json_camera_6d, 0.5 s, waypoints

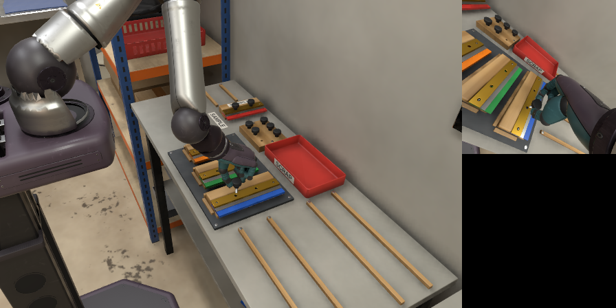R 14 65 929, 0 79 61, 89 -28 36, 11, tips 15 29 124, 16 64 125, 6 45 63, -10 42 56, -22 41 51. Base. Camera 1552, 0 -79 -61
{"arm": {"position": [0.014, 0.065, 0.929], "rotation": [-0.460, -0.543, 0.703, 0.888, -0.283, 0.362], "gripper": 0.011, "thumb": [0.015, 0.029, 0.124], "index": [0.016, 0.064, 0.125], "middle": [0.006, 0.045, 0.063], "ring": [-0.010, 0.042, 0.056], "little": [-0.022, 0.041, 0.051]}, "base": [0.000, 0.000, 0.000]}

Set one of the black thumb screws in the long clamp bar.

{"arm": {"position": [0.012, 0.075, 0.938], "rotation": [-0.463, -0.540, 0.703, 0.886, -0.285, 0.366], "gripper": 0.000, "thumb": [0.016, 0.041, 0.121], "index": [0.017, 0.052, 0.122], "middle": [0.006, 0.045, 0.063], "ring": [-0.010, 0.042, 0.057], "little": [-0.021, 0.041, 0.051]}, "base": [0.000, 0.000, 0.000]}
